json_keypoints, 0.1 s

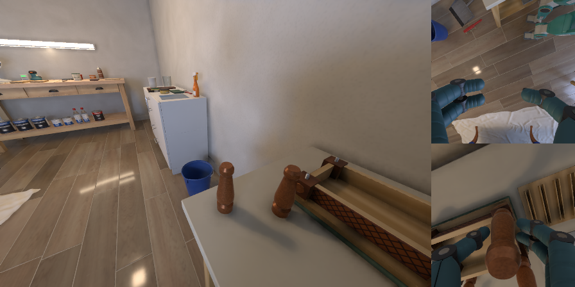R 349 -459 901, -1 -1 -100, -98 -20 1, 39, tips 0 -29 146, 12 28 146, -12 28 146. L 361 302 1104, 0 0 -100, -100 -4 0, 48, tips 0 33 130, 12 -32 131, -12 -32 130. Base. Head 0 28. Camera 199 0 1067, 88 0 -47, 0 -100 0
{"right": {"points": [349.5, -457.6, 1020.8, 377.7, -452.7, 900.6, 319.7, -464.6, 901.1], "thumb": [0.0, -28.6, 145.7], "index": [11.5, 27.8, 146.5], "middle": [-11.5, 27.6, 146.5]}, "left": {"points": [361.0, 301.6, 1224.4, 327.4, 300.5, 1104.3, 395.5, 303.3, 1104.5], "thumb": [0.0, 33.1, 129.8], "index": [11.5, -32.4, 131.1], "middle": [-11.5, -32.1, 130.4]}, "base": [0.0, 0.0, 0.000], "head": [0.001, 0.489]}

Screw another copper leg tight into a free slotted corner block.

{"right": {"points": [349.7, -457.6, 1020.6, 378.0, -452.2, 900.4, 320.0, -465.2, 900.8], "thumb": [0.0, -28.7, 145.7], "index": [11.5, 27.1, 146.4], "middle": [-11.5, 27.5, 146.4]}, "left": {"points": [361.1, 301.6, 1224.5, 327.5, 300.5, 1104.4, 395.7, 303.4, 1104.6], "thumb": [0.0, 33.3, 129.7], "index": [11.5, -32.6, 131.1], "middle": [-11.5, -32.6, 131.2]}}
